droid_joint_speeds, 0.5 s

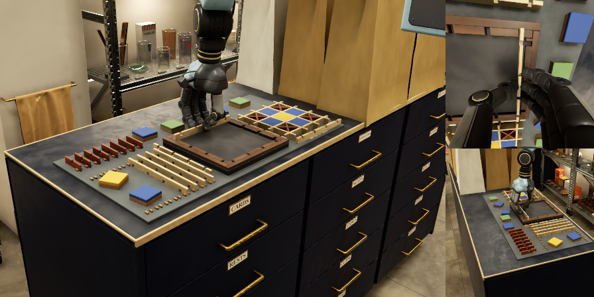R joints -14 67 -12 97 45 14 -30, 735 53 56, 10 0 -99, 99 -6 10, 0, tips 0 -13 175, 30 10 178, 0 10 178, -30 10 178. Torso joints 860. Base. Camera -117 997 574, 58 -70 -42, -76 -65 2

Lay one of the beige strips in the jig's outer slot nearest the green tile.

[0.00, 0.00, 0.00, 0.00, 0.00, 0.00, 0.00, 0.97, 0.000, -0.036, 0.015, 0.000, 0.021, 0.006, 0.000, 0.021, 0.007, 0.000, 0.018, 0.006, 0.000, 0.000, 0.000, 0.000]
